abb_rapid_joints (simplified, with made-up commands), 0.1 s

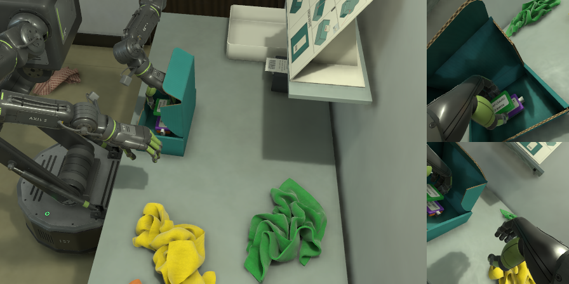R joints 31 109 -47 119 99 -23 -1, 404 -421 960, 16 6 -99, 95 26 17, 42, tips 15 18 124, 21 75 125, 4 75 125, -12 76 122, -28 77 109. L joints 82 -9 -93 91 46 -92 97, 419 -165 897, -1 0 -100, -100 5 1, 41, tips 15 -17 124, 20 -73 125, 4 -73 125, -12 -73 122, -27 -69 109. Torso joints 393. Base. Camera 624 -1335 2028, -2 68 -74, 100 8 4
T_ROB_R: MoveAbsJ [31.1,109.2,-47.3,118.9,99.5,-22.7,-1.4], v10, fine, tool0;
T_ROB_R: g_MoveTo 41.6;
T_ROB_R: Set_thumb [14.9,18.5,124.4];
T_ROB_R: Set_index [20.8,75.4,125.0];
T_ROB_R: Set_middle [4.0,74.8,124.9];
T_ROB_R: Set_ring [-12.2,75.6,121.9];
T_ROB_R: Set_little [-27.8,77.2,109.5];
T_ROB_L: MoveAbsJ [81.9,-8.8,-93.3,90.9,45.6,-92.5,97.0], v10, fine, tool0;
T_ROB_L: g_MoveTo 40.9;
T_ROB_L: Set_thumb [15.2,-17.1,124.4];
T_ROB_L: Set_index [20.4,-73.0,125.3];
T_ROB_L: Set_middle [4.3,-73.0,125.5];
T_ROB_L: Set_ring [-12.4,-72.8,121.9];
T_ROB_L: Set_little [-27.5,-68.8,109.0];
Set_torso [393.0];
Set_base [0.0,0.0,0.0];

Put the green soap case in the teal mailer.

T_ROB_R: MoveAbsJ [31.0,109.3,-47.3,119.0,99.5,-22.6,-1.5], v10, fine, tool0;
T_ROB_R: g_MoveTo 41.1;
T_ROB_R: Set_thumb [15.0,18.3,124.3];
T_ROB_R: Set_index [20.8,75.5,125.0];
T_ROB_R: Set_middle [4.1,74.9,124.9];
T_ROB_R: Set_little [-27.3,76.8,109.1];
T_ROB_L: MoveAbsJ [76.1,-8.7,-93.4,88.2,39.6,-91.2,94.9], v300, fine, tool0;
T_ROB_L: g_MoveTo 26.4;
T_ROB_L: Set_thumb [15.6,-35.7,120.6];
T_ROB_L: Set_index [20.9,-63.6,123.3];
T_ROB_L: Set_middle [3.7,-67.2,124.0];
T_ROB_L: Set_ring [-12.2,-70.5,121.5];
T_ROB_L: Set_little [-27.5,-68.7,109.0];
Set_base [-0.1,-0.2,0.0];
